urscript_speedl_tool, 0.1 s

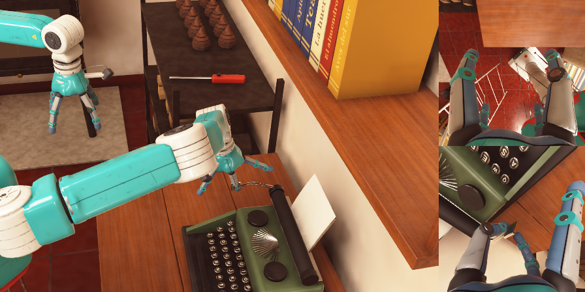R 85 936 1045, 31 95 4, -17 2 99, 13, tips 0 -14 124, 96 0 109, 0 12 123, -96 0 109. L -317 759 1077, 0 100 0, 85 0 -53, 126, tips 0 73 123, 73 0 123, 0 -73 123, -73 0 123. Camera 1074, 3 61 79, 100 -4 0

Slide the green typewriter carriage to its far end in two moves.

speedl(in_tool([0.000, 0.079, -0.003, 0.00, 0.00, 0.00]), a=5) # right
rq_move(233) # right
set_thumb([0.000, 0.000, 0.000]) # right
set_index([0.000, 0.000, 0.000]) # right
set_middle([0.000, 0.000, 0.000]) # right
set_ring([0.000, 0.000, 0.000]) # right
speedl(in_tool([0.000, 0.000, 0.000, 0.00, 0.00, 0.00]), a=5) # left
rq_move(0) # left
set_thumb([0.000, 0.000, 0.000]) # left
set_index([0.000, 0.000, 0.000]) # left
set_middle([0.000, 0.000, 0.000]) # left
set_ring([0.000, 0.000, 0.000]) # left
